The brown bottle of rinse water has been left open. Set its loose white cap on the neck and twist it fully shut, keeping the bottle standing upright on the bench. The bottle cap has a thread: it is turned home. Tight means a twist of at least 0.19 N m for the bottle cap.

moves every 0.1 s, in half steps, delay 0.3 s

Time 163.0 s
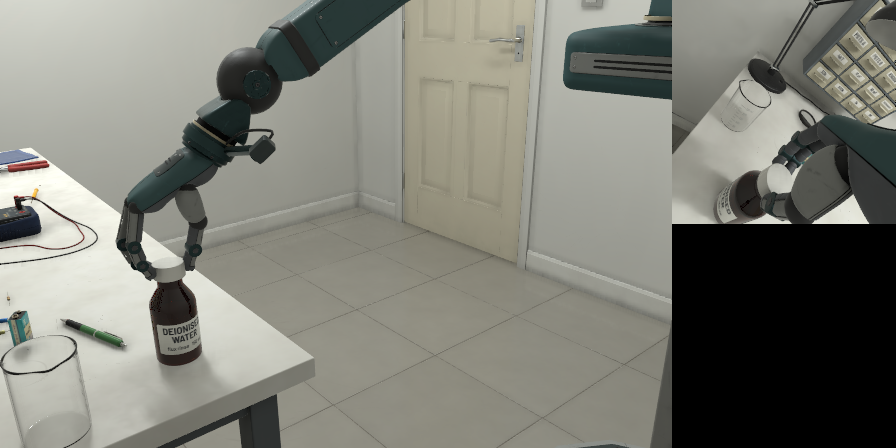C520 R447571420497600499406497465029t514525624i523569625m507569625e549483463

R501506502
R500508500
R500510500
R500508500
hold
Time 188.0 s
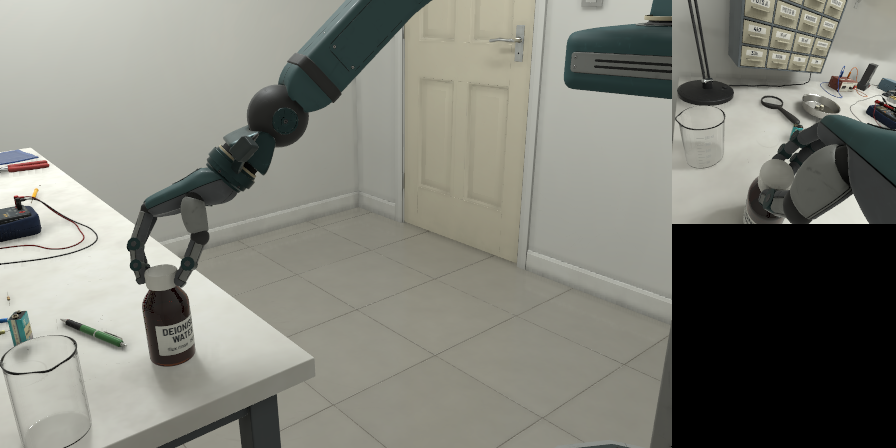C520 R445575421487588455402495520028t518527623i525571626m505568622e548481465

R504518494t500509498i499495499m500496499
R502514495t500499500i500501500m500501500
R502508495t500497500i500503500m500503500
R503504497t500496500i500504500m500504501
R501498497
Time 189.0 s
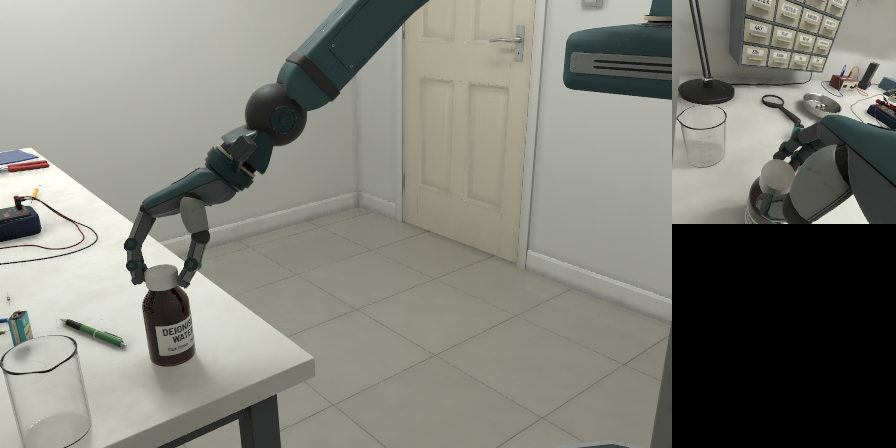C520 R445575421489590457402497518038t518522624i525576626m505573623e548480465

R496492491549440507500t499498500i499500499m501499501
R499494492547438513500t498498500i499499499
R503496492545438518500m501499501
R506500493542438521500i500499500m500500501
R506500493540440528500m500501501
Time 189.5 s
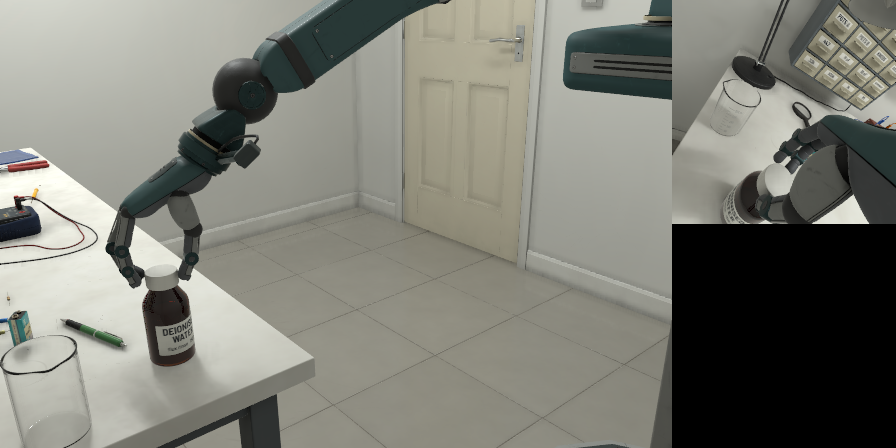C520 R444573420498600494404496472039t518520624i525576626m506573623e549488464

R509504496538444534500t499504501i500494500m500496501
R510502498531454532500t499511501i499488500m500489501
R508502499525466528500i499489500
R504502500513482516500t500508498i499498499m500498498
R503502501504494505500t501523492i499493497m500493495
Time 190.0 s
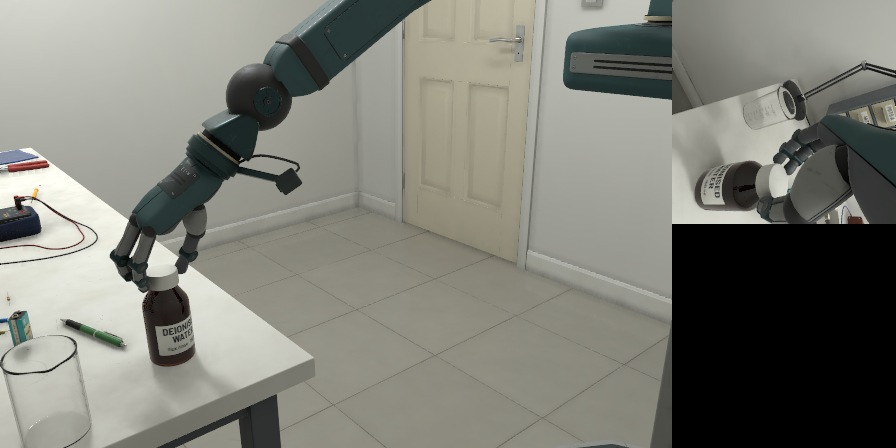C520 R445573420467591524435496424035t516521624i524572625m506571625e550484461

R501502502t503534487i498487495m500487493
R500502500t503533487i498484495m500484493
R501504502t503534486i497480494m499480492
R501510502
R501516502t503534486
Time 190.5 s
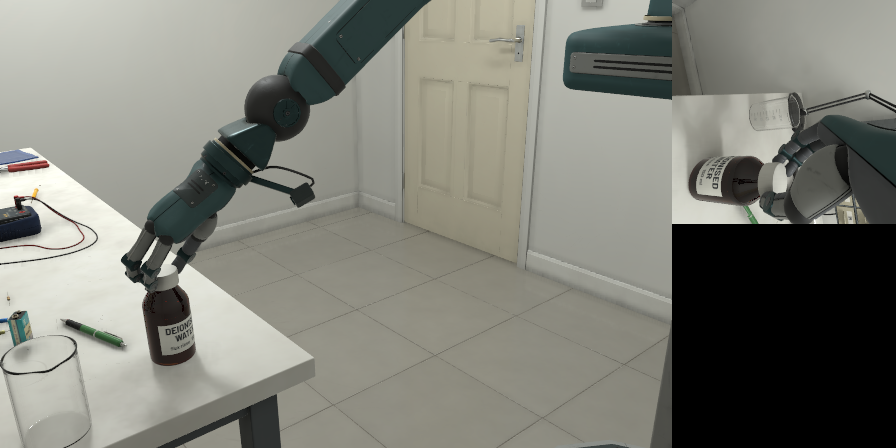C520 R445573420455585527445497417030t516525624i524570625m506570625e550480460

R501522502499502498500t504535486
R499526503494508492500i498482495m501482493
R497528503490516482500t505536486
R497526503483524475500
R497526503479532472500
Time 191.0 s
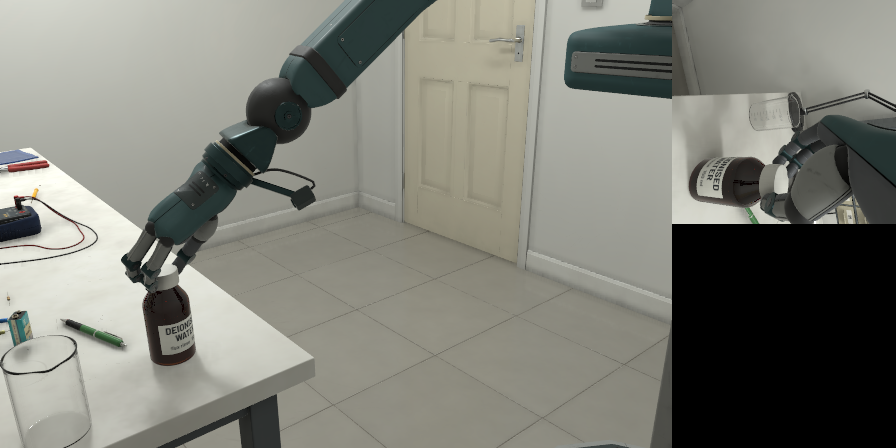C520 R445574420455586526444496418029t514524624i523568625m505568625e550481460

R495528504477536473500
R496528506476538473500
R499530507475538476500
R499532507474540480500
R501532506473540483500
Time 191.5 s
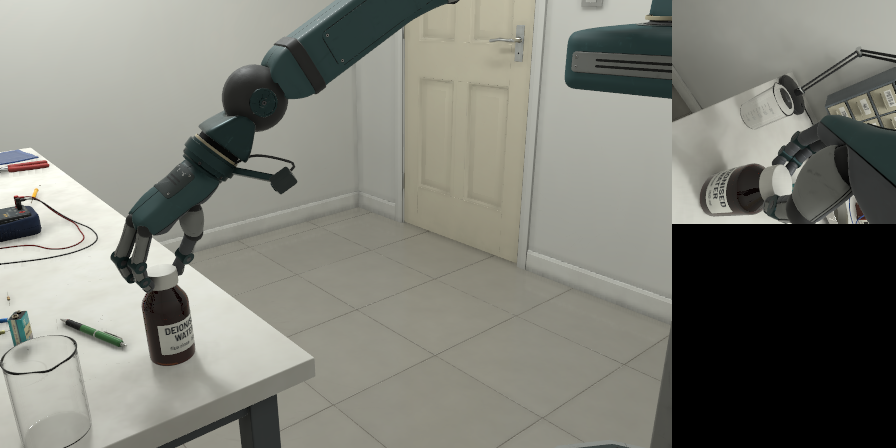C520 R444574420480596517423495436029t510524624i523567625m506568624e550488461

R502534506471540484500
R504536505472540486500
R506536504470540487500
R506538504469540489500
R508538503468538492500
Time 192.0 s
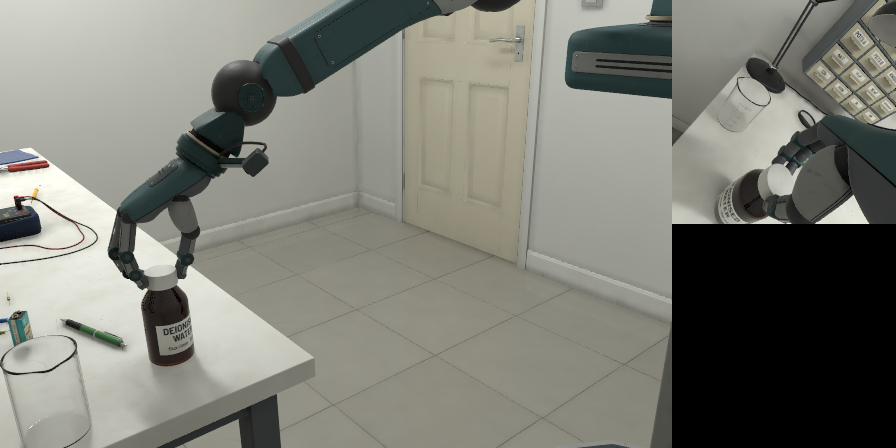C520 R444574420496600496405495468028t511524624i524567625m506568624e549493463

R507538501472532495500
R507538501479524496500
R506538499488514497500
R506536498
R505534496498502496500
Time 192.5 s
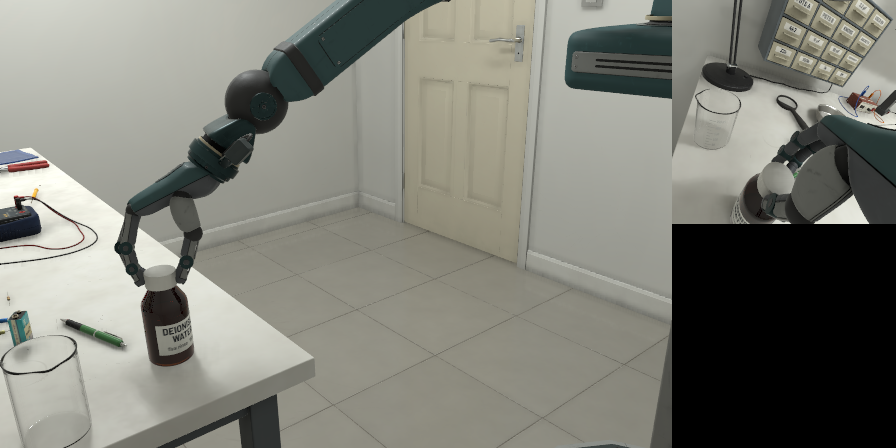C520 R444575421495595471400495502029t513525624i524569626m506568624e548487465

hold
Rt504528491i498486496m499487496
R506528498t501510498i499495499m500495499
R504520498t500499500i500501500m500501500
R501512497t500496500i500503500m500503500
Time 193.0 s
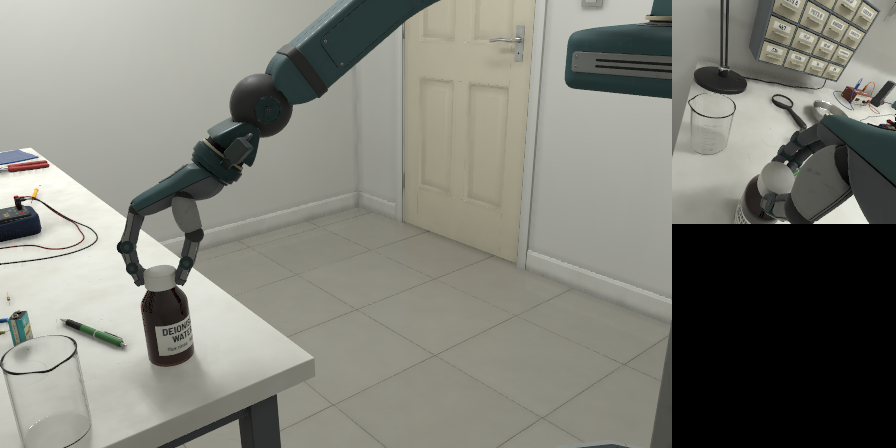C520 R444575421494594467400495506029t514525624i524569626m506568624e548485465

R502504499t500495500i500505500m500505501
R502494499
R500488500502498499500
R499492498513484501500i499501500m501500500
R498494496529468501500t501500500
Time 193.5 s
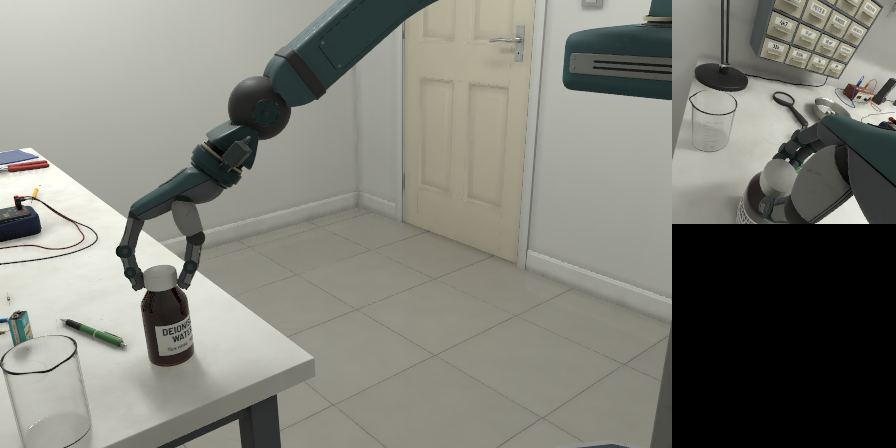C520 R444576421495594468400497506038t514520624i525574626m506572624e548485465

R497494493541452504500t501500501i499500500m500501501
R501494491548440510500
R503496492548434516500
R505498491546434522500i500499500
R508500492545436529500
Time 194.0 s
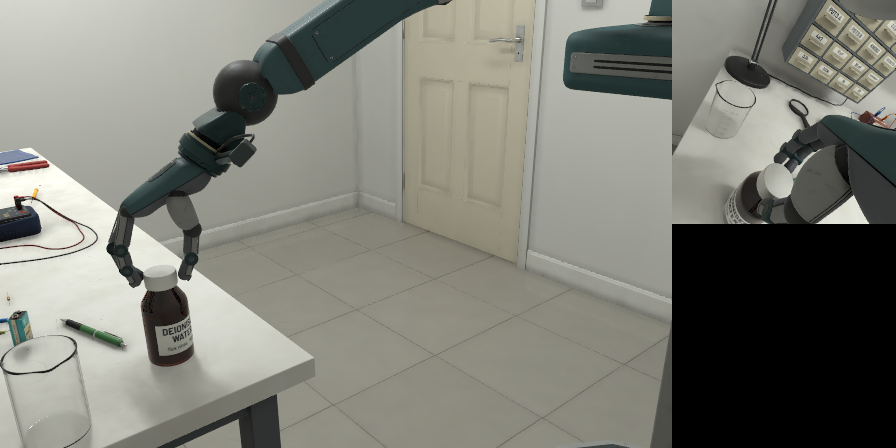C520 R444574420499600490403496477041t514519624i524575626m507574625e549488464

R508500494543438534500t501507500i500493500m500494500
R509502496535450535500t501504499i500497499m500498499
R508504499526464530500t501515497i499492498m500492498
R506502499514480518500t502527491i499487496m500487495
R503502503t503535487i498481495m499482494
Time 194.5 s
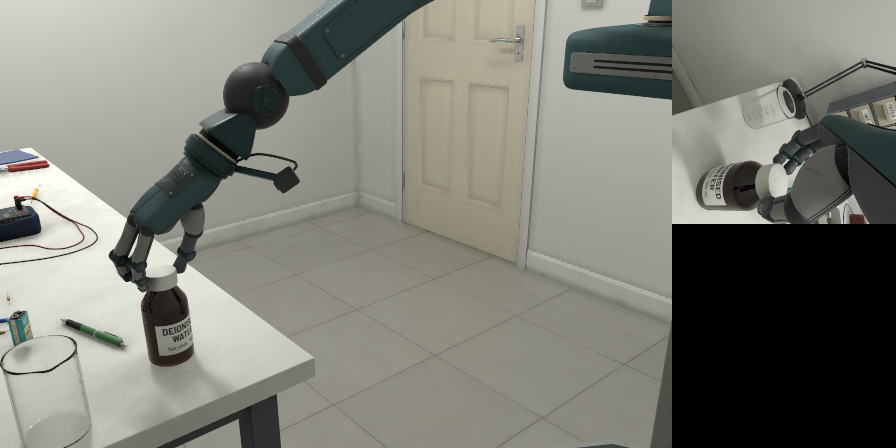C520 R444573420468592524434497425035t515522625i524571626m506571626e550485461

hold
R501502502i498481494m499483493
R500506500t503534487
R501510502
R502516504
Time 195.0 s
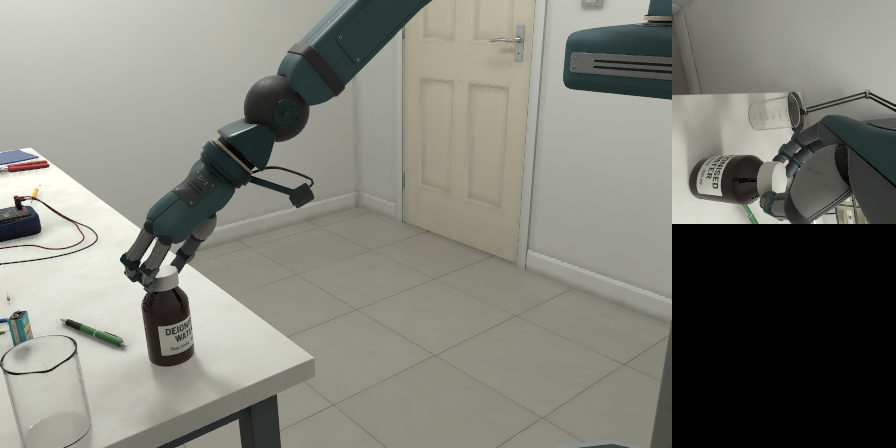C520 R445574420455585527444497417029t516525624i524570625m505569625e550480460

R502524504
R502526504496508491500
R502528504490516481500
R498528505483524475500
R498528505479532472500
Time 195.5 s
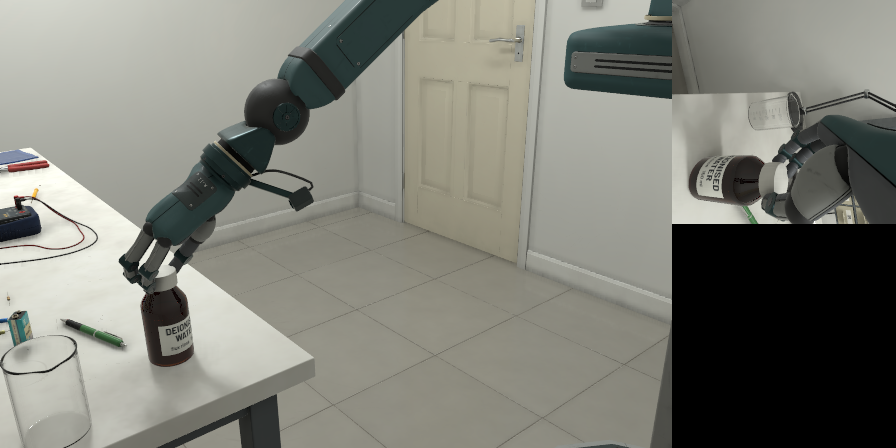C520 R444574420455585526444496417029t513525624i524569624m505569625e550482460

R496528506477536473500
R497528508476538473500
R499530509475538476500
R500532511474540479500i497485496m500485496
R501532508472540481500
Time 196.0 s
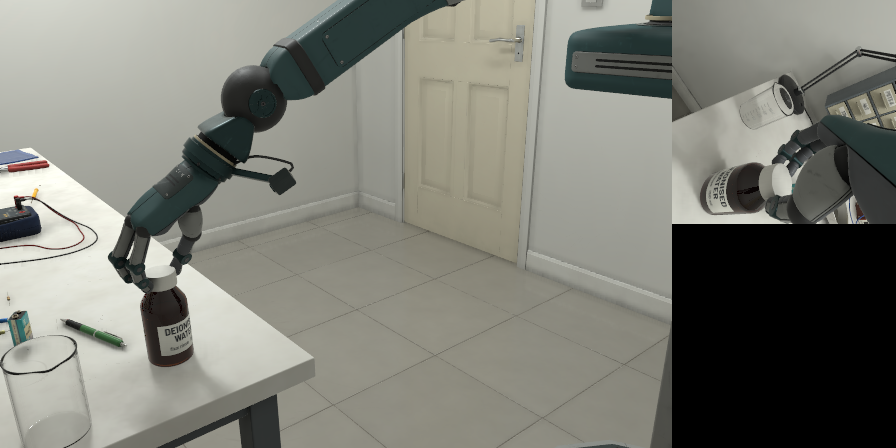C520 R444574419479596517423495436028t509525623i524567624m505569623e550489461

R503532507473540483500
R504534509472540486500
R506536508471540488500
R508536508469540489500
R507538506468540492500
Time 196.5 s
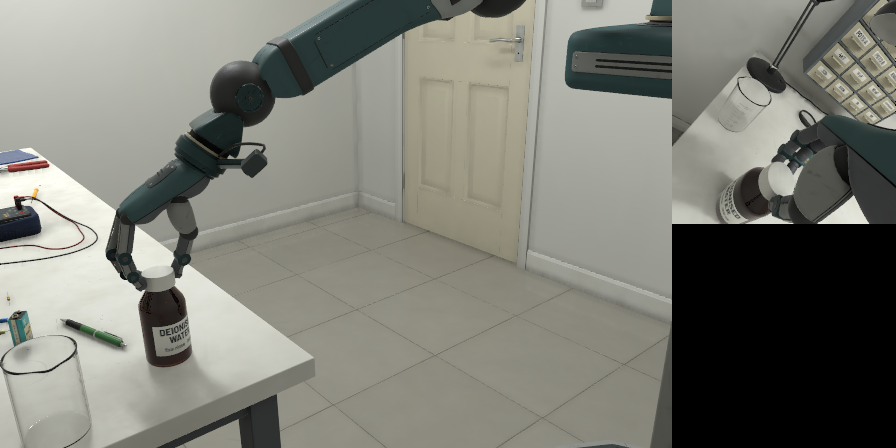C520 R444575420496600496405495468026t506528622i525569625m506569624e549495463

R509538505472534495500
R508538503478526494500
R507536501487516495500
hold
hold
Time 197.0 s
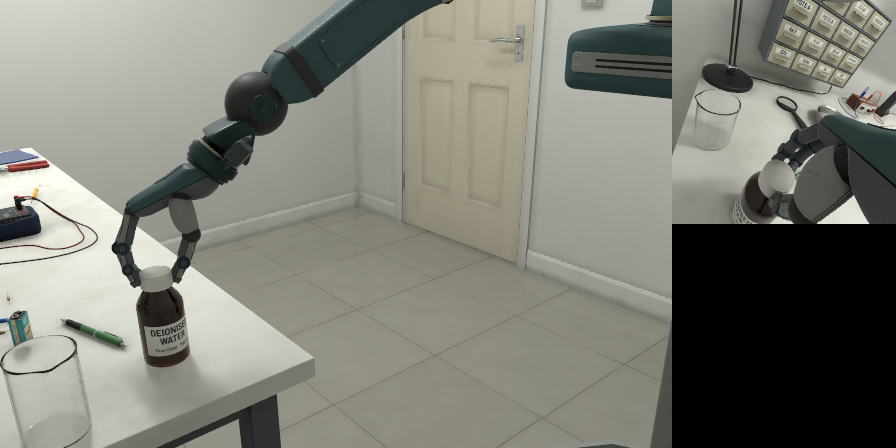C520 R443575421494595471400494501026t507530622i526571625m506571624e548487465

R506528499t507523493i497485496m500487496
R504520500t502508498i499495499m500495499
R504514500t500499500i500501500m500501500
R503508501t500497500i499503500m500503500
R503502501t500495500i499504500m500504500
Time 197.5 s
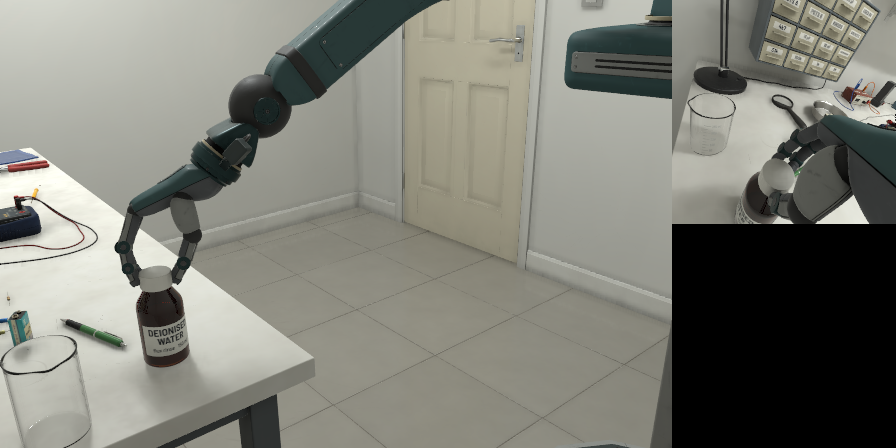C520 R444575421494594467400495506026t509530622i526572626m505570624e548486465

R500494500500500500500t503490502i498504500m500506501
R499484498505494502500t505491502i498502499m501506501
R499478498510486504500i498500500m501501501
R498476496522474506500t503497501i499499500
R498476494533462506500t502506501i500494500m500495500
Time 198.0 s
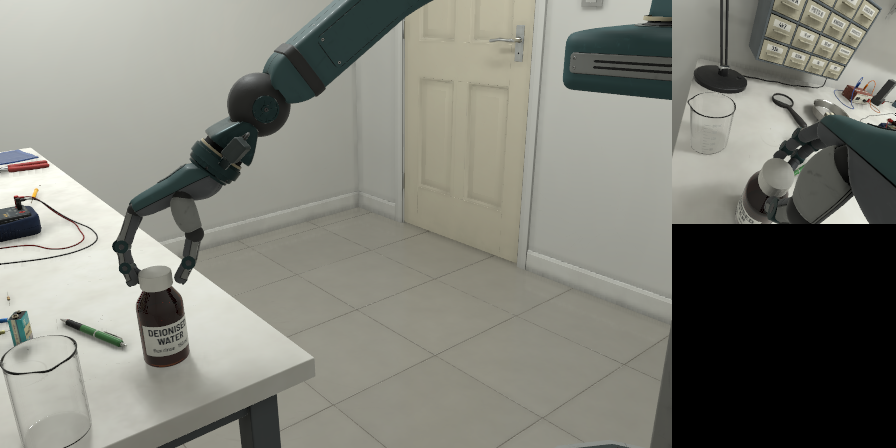C520 R444574421495595468400496505040t510522623i525578626m506577625e548484465

R499482492540452507500t502510501i500488500m500488500
R499490492543446510500t501503500i500498500m500498500
R501496491541446515500t502515496i499493498m500492498
R501498491536448519500t500502499i500498499m500499499
R504500494529460518500t501514496i499491498m500492498
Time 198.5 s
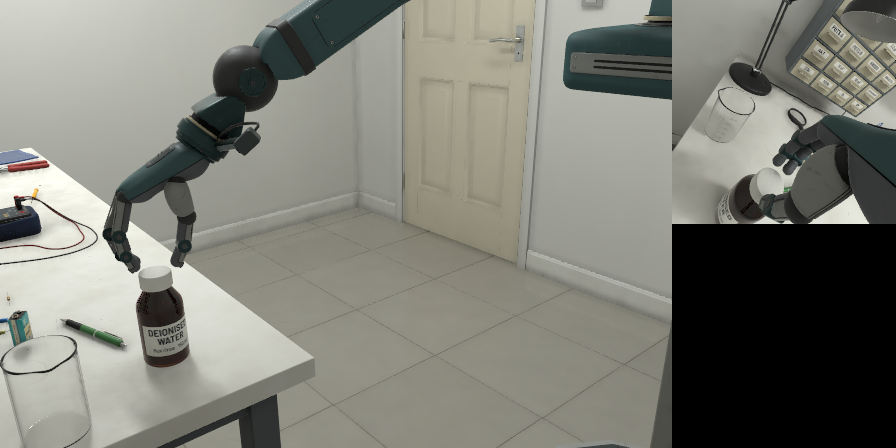C520 R443569420495600494405493471030t515525625i524570626m506570625e549484464

R503500497521472515500t499497502i500499501m500498501
R502500499510484509500t499495501i500501501m500501501
Rt500506499i500497500m500496500
R500500500500500500500t500498501i500501501m500501501
R500500500t501506499i500497499m500497499
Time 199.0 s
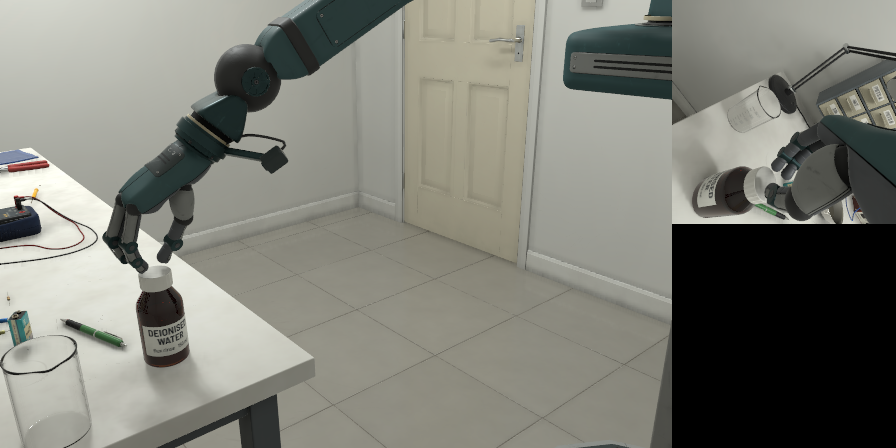C520 R443569420478596517423494436017t515533623i523565625m506565624e549484462

Rt500494502i501501501m500501501
R502502499t500495501
R502504499
R502506499
R501506497
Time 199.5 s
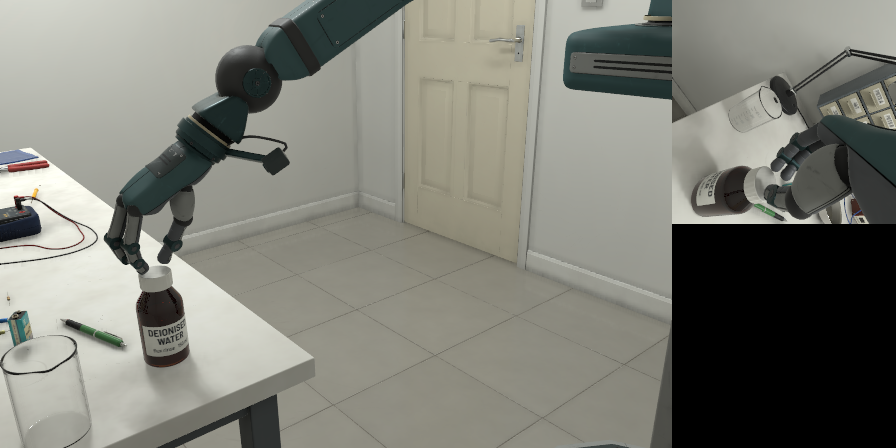C520 R443569420477596517424494435017t515532624i524564625m506564625e550483462

R502508499
R502512499
R502516499
R504524500
R504532500i500501500
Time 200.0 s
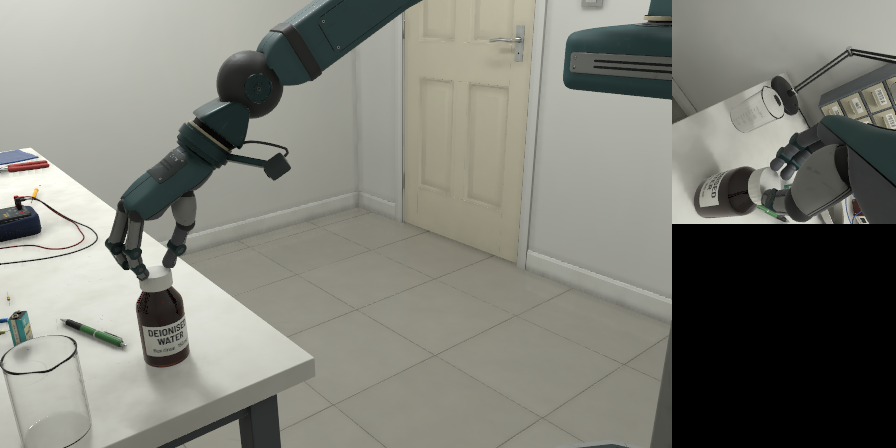C520 R443570419477596517424493435021t515528624i524565626m506565626e550485461

R504538500
R504540500
Rt503500501i500501500
hold
Rt504500501
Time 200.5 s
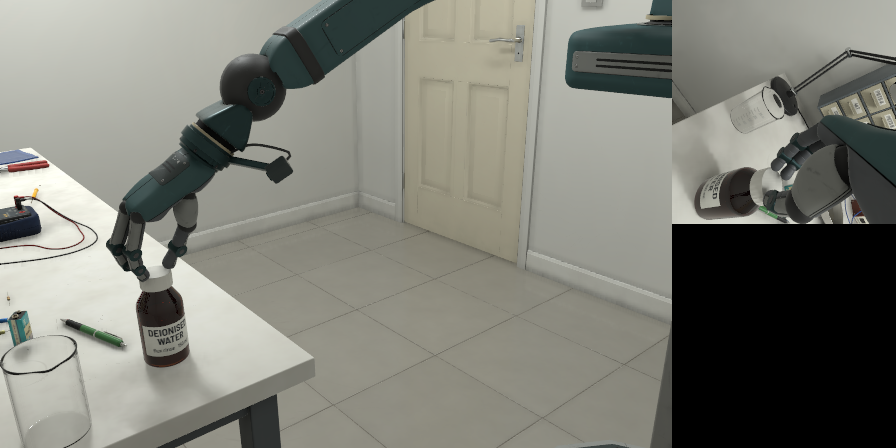C520 R443571419476596517424492435021t513529624i523565625m506565626e550486461

R502540499t503499501m500499500
R504550498500502496500t503503500i500498500m500497499
R504562498497506493500t503508498i500496499m500495498
R504562498494510492500t504511498i500494499m500494498
R504562500491514489500t504512498
R504562500487518486500t505514497i500493499m500497499
R504562500486522487500t506513497
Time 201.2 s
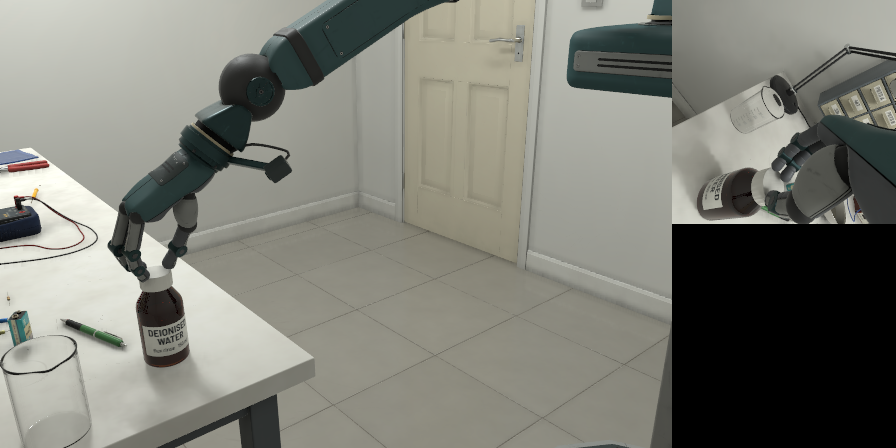C520 R443571419479597515422493438018t511530623i523565625m506561624e550489461

R504562500486522487500t507511498i500494499m499500500
R504562500485522485500t508509499i500495499m500501500
R506562499484524487500t508507500i500496500m500502501
R506562499484524487500t509505500i499497499
R506562499482524488500t510503501
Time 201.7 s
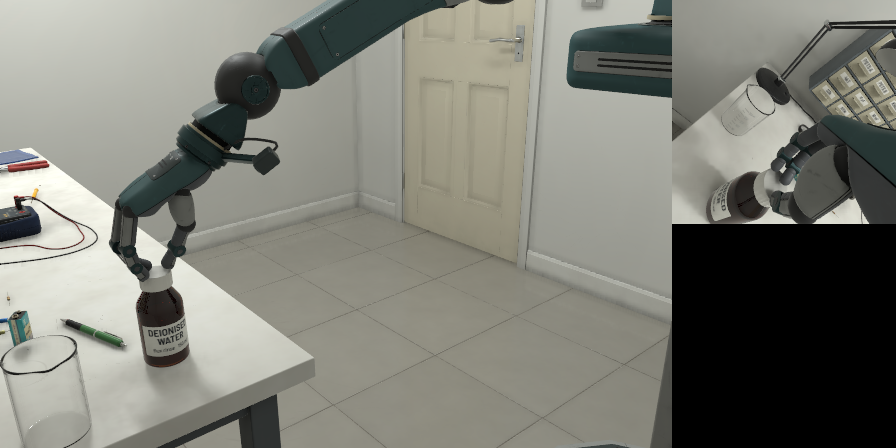C520 R444571419488599505412492454014t507532622i524564625m506557623e549491462

R506562499483524490500t510502502i499499500m500502502
R506562499481524491500t511502502i499498500
R506564499481524491500t511503501i499497499
R506566499479524492500t511502501
R506566499480524493500t511501502i500498499
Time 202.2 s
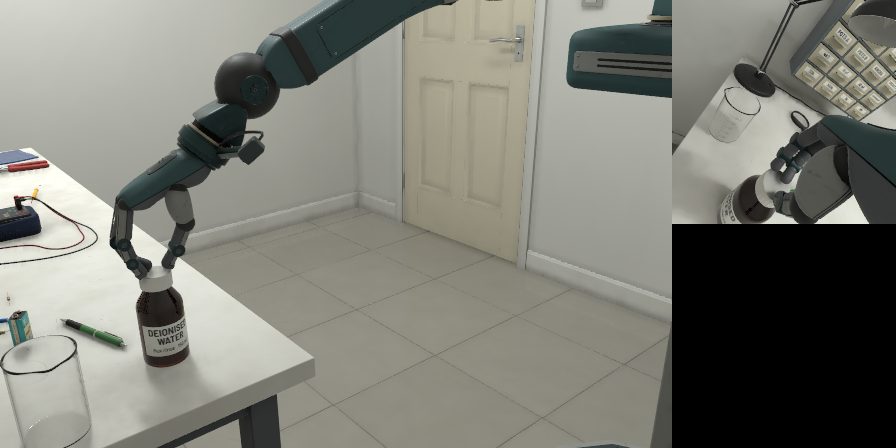C520 R443571419494599490404492475013t504534621i524564625m506559622e549490463

R507566497486516493500i500498500
Rt510504501i500499500m500501502
hold
Rt510502501
R506566493
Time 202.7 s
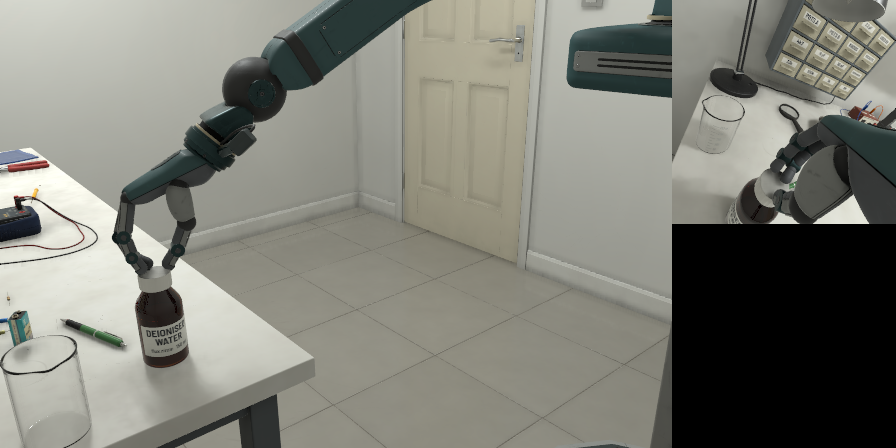C520 R443571420494597477401492493011t505534621i524562625m507559622e549486464

R506566493494506496500m499501502
R507568495490512496500
R506568498489514494500
R506568498489514494500t508503501i500499500m500500502
R506568498487514495500t508504501
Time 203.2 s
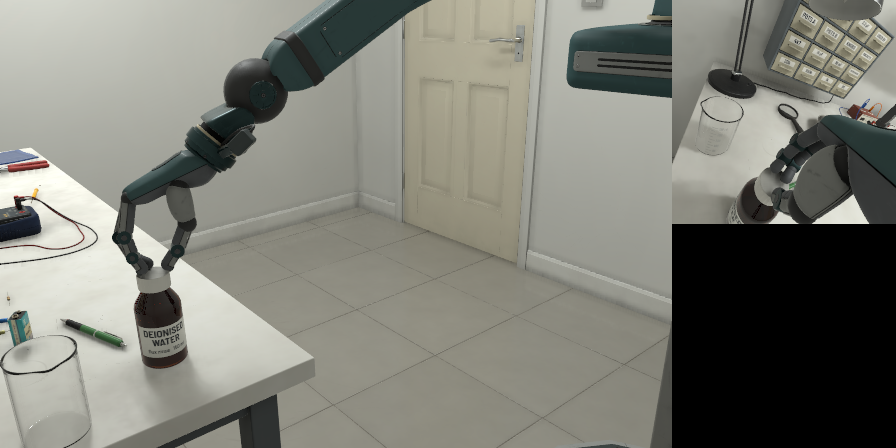C520 R443571420493596474400491495010t508535621i523561624m507559621e549486464

R506568498487512495500
R507568497493508494500m499500503
Rt506503501
Rt506501501m499500503
Ri500501500m499501503
